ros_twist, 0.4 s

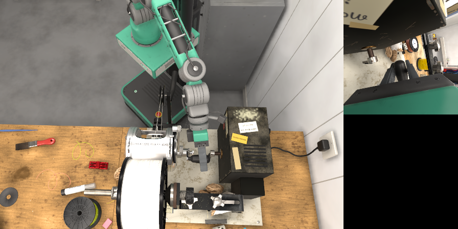R 349 663 142, 43 64 -64, 45 46 76, 33. Camera 539 733 1069, -24 -29 -93, -73 68 -2

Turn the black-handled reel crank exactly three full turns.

twist: {linear: {x: -0.142, y: -0.151, z: -0.020}, angular: {x: -0.11, y: 0.10, z: 0.01}}
gripper: {position: 0.043}
